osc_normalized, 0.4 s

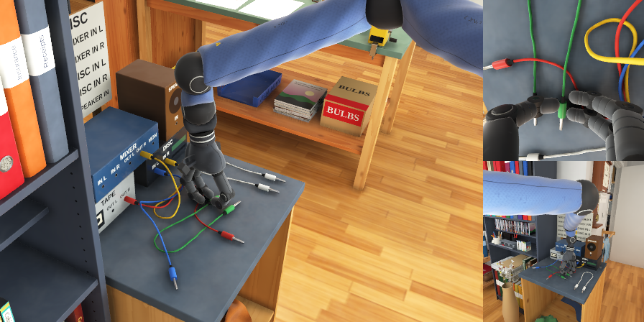R 828 -347 6, -16 2 -99, 95 -26 -16, 12, tips 0 -18 158, 15 18 159, -15 16 160. Base. Camera 370 527 873, 32 -74 -60, -89 -44 7

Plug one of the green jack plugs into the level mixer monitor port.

[0.000, 0.000, 0.000, 0.000, 0.000, 0.000, 0.93, 0.000, 0.002, 0.004, 0.000, -0.026, 0.002, 0.000, -0.017, -0.001, 0.000, 0.000, 0.000]
